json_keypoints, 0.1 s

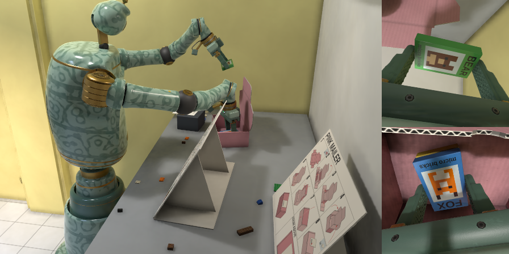R 626 1 837, 12 2 -99, -17 99 0, 54. L 630 151 1125, 61 -6 -79, 19 98 7, 84. Base. Camera 229 -1429 1495, 13 91 -39, 99 -15 -1
{"right": {"points": [611.8, -0.5, 955.7, 632.2, -35.0, 836.7, 620.0, 37.9, 836.4]}, "left": {"points": [556.9, 158.2, 1219.8, 639.6, 201.7, 1128.4, 620.2, 100.1, 1121.3]}, "base": [0.0, 0.0, 0.000]}

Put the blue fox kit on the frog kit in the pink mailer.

{"right": {"points": [612.6, -0.3, 948.0, 634.4, -44.3, 829.1, 619.1, 47.3, 828.6]}, "left": {"points": [556.9, 158.3, 1219.8, 639.4, 200.7, 1128.3, 620.4, 101.1, 1121.4]}}
